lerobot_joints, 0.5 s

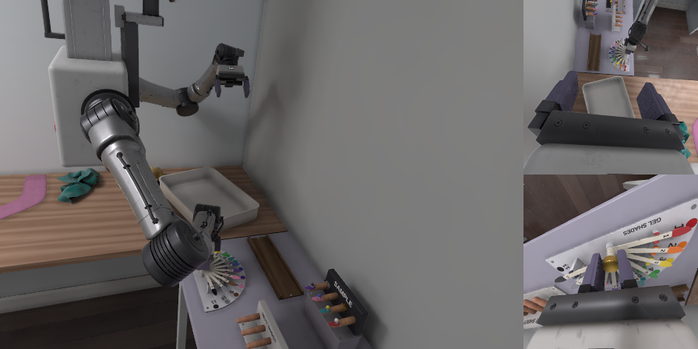R joints 36 66 -81 129 47 -73 -100, 286 -289 860, 0 1 -100, 21 98 1, 23. L joints 63 30 -30 114 -78 89 -19, 453 84 1306, -4 -80 -60, -100 8 -4, 94. Torso joints 435. Base. Camera 49 -1103 1614, 39 81 -45, 92 -36 14
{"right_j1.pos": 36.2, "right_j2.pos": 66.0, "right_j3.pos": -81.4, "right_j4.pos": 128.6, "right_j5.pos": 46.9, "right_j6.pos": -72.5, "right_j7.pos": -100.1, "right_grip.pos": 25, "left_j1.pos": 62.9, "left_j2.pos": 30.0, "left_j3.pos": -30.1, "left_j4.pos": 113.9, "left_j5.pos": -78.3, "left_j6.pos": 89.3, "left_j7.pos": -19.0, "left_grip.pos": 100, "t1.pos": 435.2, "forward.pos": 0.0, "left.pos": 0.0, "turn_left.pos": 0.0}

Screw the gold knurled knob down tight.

{"right_j1.pos": 28.3, "right_j2.pos": 64.9, "right_j3.pos": -72.1, "right_j4.pos": 128.5, "right_j5.pos": 45.8, "right_j6.pos": -75.8, "right_j7.pos": -35.8, "right_grip.pos": 0, "left_j1.pos": 62.9, "left_j2.pos": 30.0, "left_j3.pos": -30.1, "left_j4.pos": 113.9, "left_j5.pos": -78.3, "left_j6.pos": 89.3, "left_j7.pos": -19.1, "left_grip.pos": 100, "t1.pos": 435.6, "forward.pos": 0.0, "left.pos": 0.0, "turn_left.pos": 0.0}
